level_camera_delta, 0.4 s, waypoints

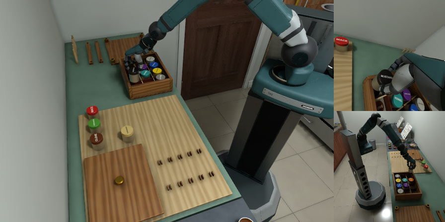R -157 601 910, -6 99 -8, -90 -2 44, 30, tips 15 15 125, 15 77 125, 6 45 67. Base. Camera 767, 0 70 72, 100 -1 0

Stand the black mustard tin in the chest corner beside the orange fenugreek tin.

R504514526500504500485t500504499i500495499m500500500 B500500500
